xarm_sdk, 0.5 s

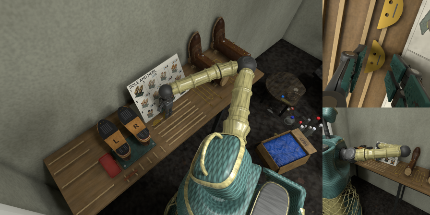R 529 -389 48, 1 1 -100, 95 -31 0, 42. Base. Camera 125 256 1299, 30 -44 -84, -85 -53 -3
arm.set_servo_cartesian([529.2, -388.7, 47.6, 179.8, -0.5, 72.1])
arm.set_gripper_position(322)
base.move(0.0, 0.0, 0.0)

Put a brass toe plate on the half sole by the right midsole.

arm.set_servo_cartesian([529.9, -388.6, 46.5, 179.8, -0.5, 72.0])
